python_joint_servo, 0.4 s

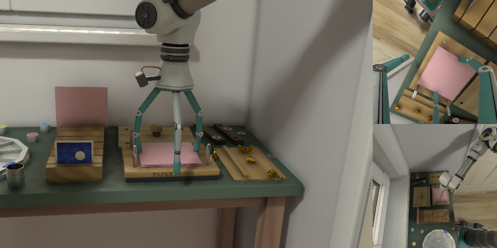R joints 58 69 -101 120 57 -63 48, 386 -334 46, -2 0 -100, 98 21 -2, 144, tips 0 -83 199, 64 41 201, -64 41 201. Torso joints 483. Base. Camera -451 -380 380, 95 2 -30, 4 -100 5
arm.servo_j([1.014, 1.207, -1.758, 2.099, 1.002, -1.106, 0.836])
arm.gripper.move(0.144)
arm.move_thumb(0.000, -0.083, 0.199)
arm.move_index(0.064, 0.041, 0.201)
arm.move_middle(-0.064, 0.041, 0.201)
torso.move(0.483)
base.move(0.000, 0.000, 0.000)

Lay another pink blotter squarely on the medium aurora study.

arm.servo_j([1.014, 1.205, -1.758, 2.096, 1.007, -1.106, 0.833])
arm.gripper.move(0.132)
arm.move_thumb(0.000, -0.085, 0.199)
arm.move_index(0.054, 0.040, 0.202)
arm.move_middle(-0.054, 0.041, 0.203)
